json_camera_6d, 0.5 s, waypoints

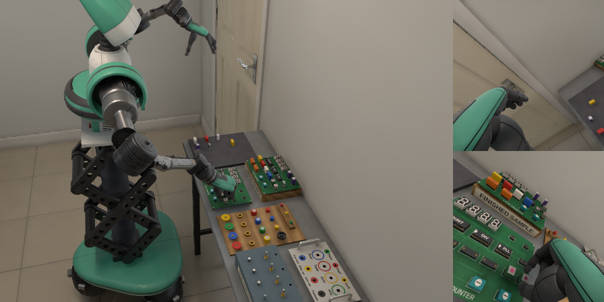R -2 178 1607, 2 80 60, 98 -14 16, 7, tips 15 31 124, 16 62 125, 7 45 62, -10 43 56, -22 42 51. L -112 -425 1816, -3 81 59, -96 14 -23, 96, tips 15 12 123, 21 -106 124, 4 -106 125, -13 -107 122, -28 -104 102. Base. Camera 1119, 2 -81 -59
{"right": {"position": [-0.002, 0.178, 1.607], "rotation": [-0.211, -0.587, 0.781, 0.977, -0.143, 0.157], "gripper": 0.007, "thumb": [0.015, 0.031, 0.124], "index": [0.016, 0.062, 0.125], "middle": [0.007, 0.045, 0.062], "ring": [-0.010, 0.043, 0.056], "little": [-0.022, 0.042, 0.051]}, "left": {"position": [-0.112, -0.425, 1.816], "rotation": [0.268, 0.573, -0.774, -0.963, 0.139, -0.231], "gripper": 0.096, "thumb": [0.015, 0.012, 0.123], "index": [0.021, -0.106, 0.124], "middle": [0.004, -0.106, 0.125], "ring": [-0.013, -0.107, 0.122], "little": [-0.028, -0.104, 0.102]}, "base": [0.000, 0.000, 0.000]}

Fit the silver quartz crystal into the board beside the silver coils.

{"right": {"position": [-0.018, 0.115, 1.660], "rotation": [-0.219, -0.587, 0.780, 0.976, -0.147, 0.164], "gripper": 0.008, "thumb": [0.016, 0.031, 0.124], "index": [0.016, 0.060, 0.125], "middle": [0.006, 0.044, 0.074], "ring": [-0.010, 0.041, 0.065], "little": [-0.021, 0.039, 0.059]}, "left": {"position": [-0.112, -0.425, 1.816], "rotation": [0.268, 0.573, -0.774, -0.963, 0.138, -0.231], "gripper": 0.096, "thumb": [0.015, 0.012, 0.123], "index": [0.021, -0.106, 0.124], "middle": [0.004, -0.106, 0.125], "ring": [-0.013, -0.107, 0.122], "little": [-0.028, -0.104, 0.102]}, "base": [0.000, 0.000, 0.000]}
